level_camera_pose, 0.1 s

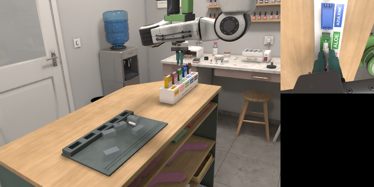R 220 335 1401, 0 100 0, 95 0 -31, 10. Base. Camera 531, -2 35 94, 100 6 0
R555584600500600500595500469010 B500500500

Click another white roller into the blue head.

R561585611500600500589500454001
